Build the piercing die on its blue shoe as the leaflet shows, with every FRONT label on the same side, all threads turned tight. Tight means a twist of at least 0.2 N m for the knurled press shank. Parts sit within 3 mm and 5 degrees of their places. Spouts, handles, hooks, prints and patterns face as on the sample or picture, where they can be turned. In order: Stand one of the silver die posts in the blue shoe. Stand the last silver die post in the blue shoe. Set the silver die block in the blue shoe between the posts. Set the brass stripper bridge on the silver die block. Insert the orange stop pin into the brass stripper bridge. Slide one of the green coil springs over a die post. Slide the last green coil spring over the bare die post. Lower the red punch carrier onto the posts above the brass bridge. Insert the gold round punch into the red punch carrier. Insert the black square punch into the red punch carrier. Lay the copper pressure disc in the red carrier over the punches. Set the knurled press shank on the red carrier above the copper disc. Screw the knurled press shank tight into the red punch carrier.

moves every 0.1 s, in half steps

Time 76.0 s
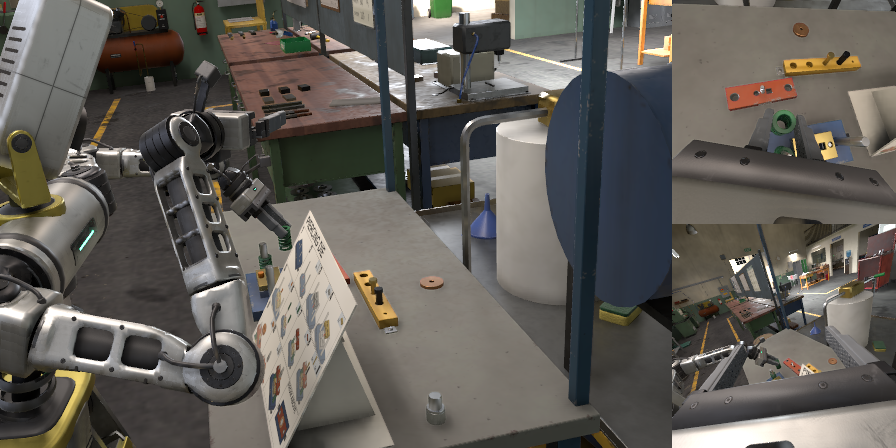C522 R462559517532507594594504467110e459614425 L461647611565575489483500401030e354598613

L484458394500536500500
L485458392499538502500
L484460394497538500500
L483468404498534499500
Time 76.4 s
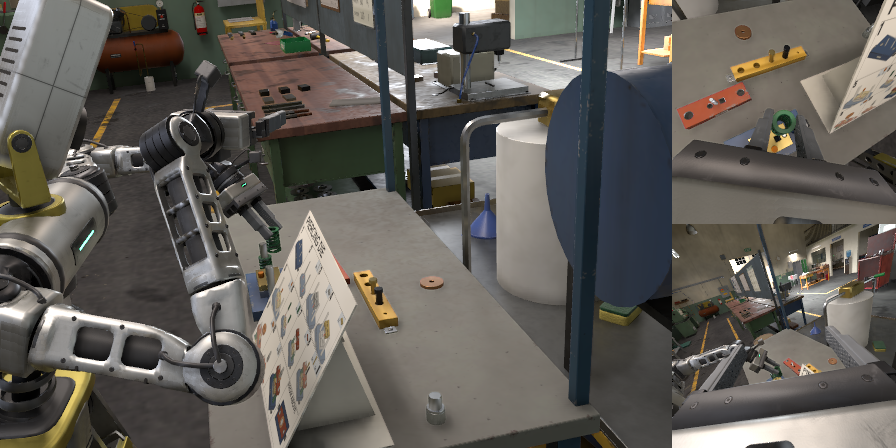C522 R462559517532507594594505467110e459614425 L457638588559575471457500410030e353599612

L485482418500528500500e512504504
L491506448499518502500
L496524479497508500500
L499520494
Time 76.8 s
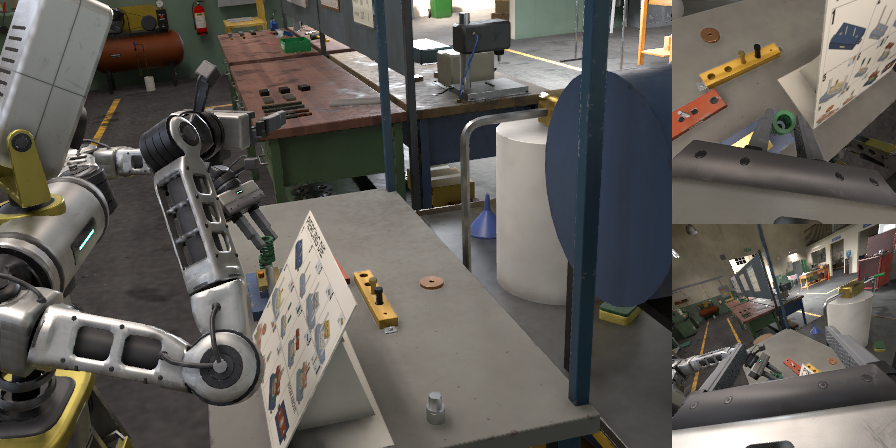C522 R462559517532507594594505467110e459614425 L455638576555575463444499417030e355599613

hold
hold
L500508500
L500514500
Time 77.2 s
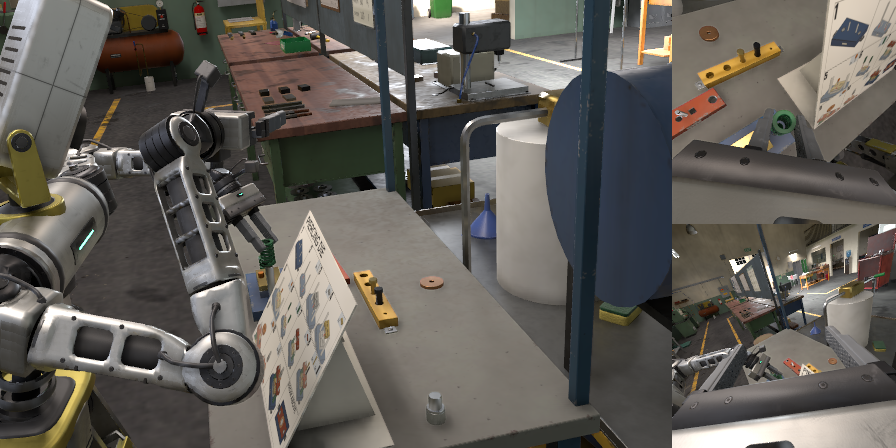C522 R462559517532507594594505467110e459614425 L455640576555575462444499417030e355599613

L500514500
L500514500
L500522500
L500530500
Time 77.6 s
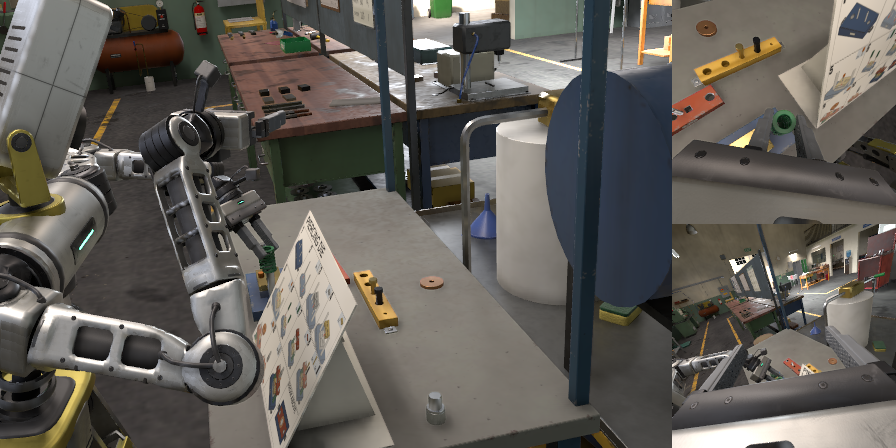C522 R462559517532507594594504467110e459614425 L455645576555575463444499417030e355598613

L500534500
L500536500
L499538502
L499538502
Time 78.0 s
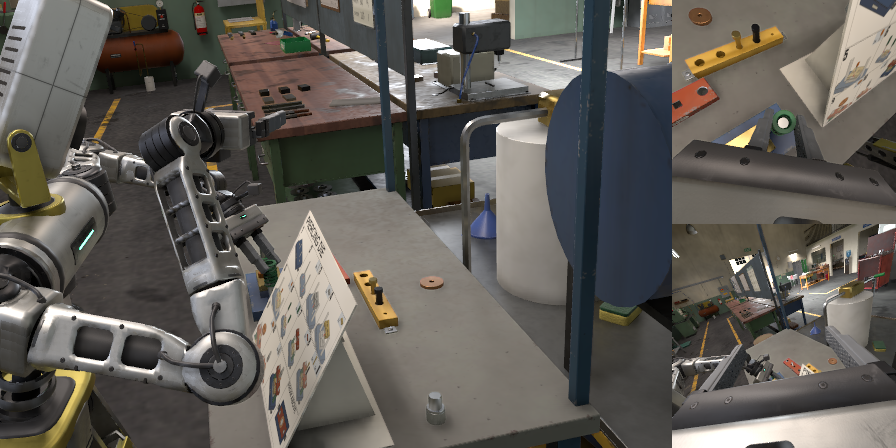C522 R462559517532507594594505467110e459614425 L455653576555575462444499417030e356597613

L500538500e509506502
L500536500
L499530502
L497524500
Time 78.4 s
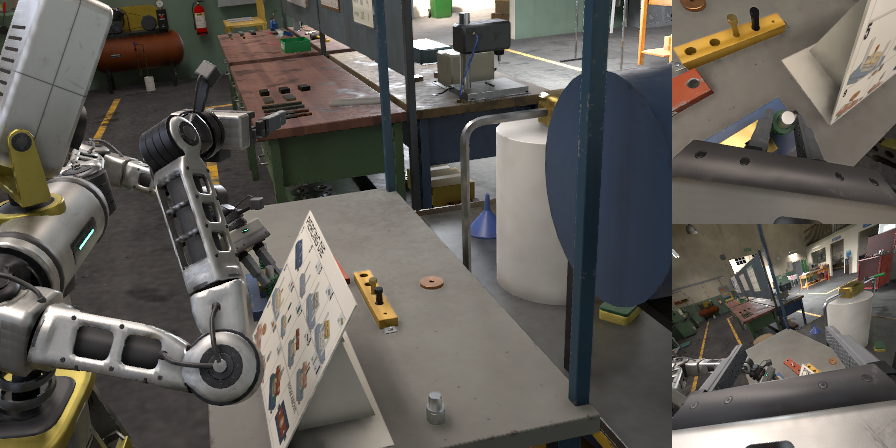C522 R462559517532507594594505467110e459614425 L455660576555575462444499417030e358598614

L500518500
L500512500
L500506500
L499504502502500501500
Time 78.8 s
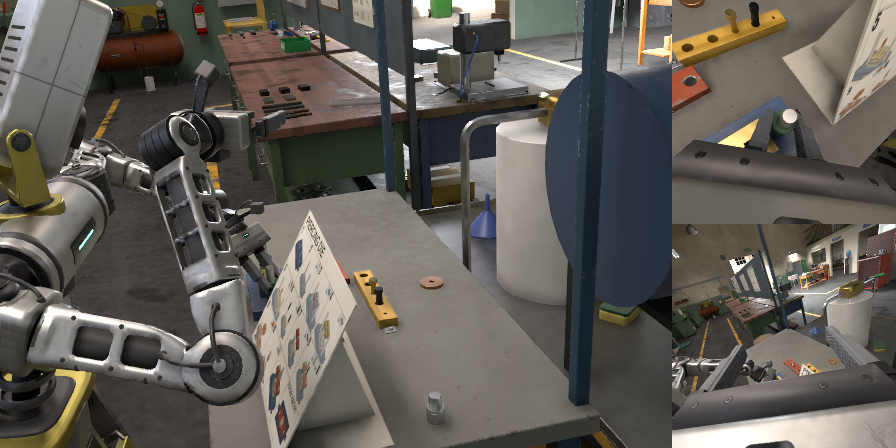C522 R462559516532507594594504467110e459614425 L455662576555575463444499417030e359597614

hold
hold
L500504500500500500510
L500502500
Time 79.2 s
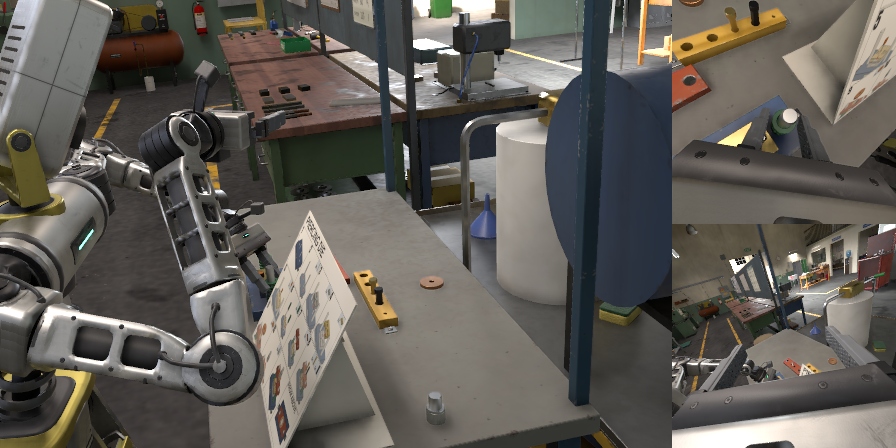C522 R462559517532507594594505467110e459614425 L455663576555575463444499417040e359597614

L500500500
hold
hold
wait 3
L500480500
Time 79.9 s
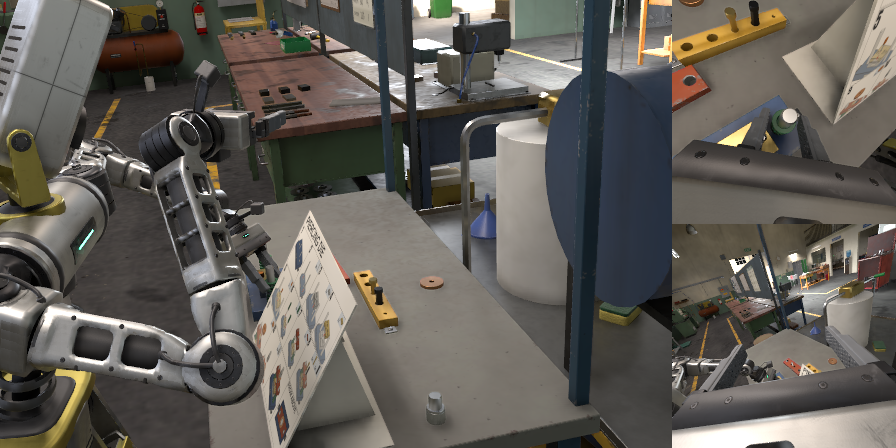C522 R462559517532507594594505467110e459614425 L455662576555575463444499417040e359597614

L500458500
L500434500
L502422504
L515438525500494500500
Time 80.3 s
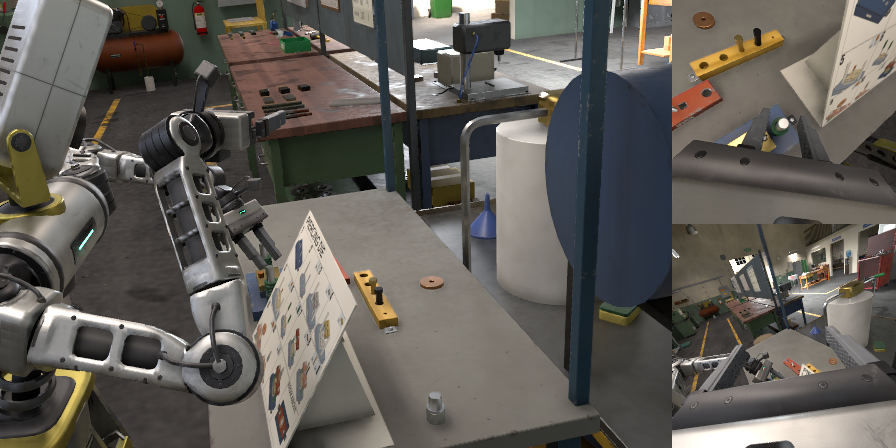C522 R462559517532507594594504467110e459614425 L455648577555575463445500416040e355598613

L531464551500490500496e510510503
L544496572500486500500
L553518584500482500497
L553530590500480500500
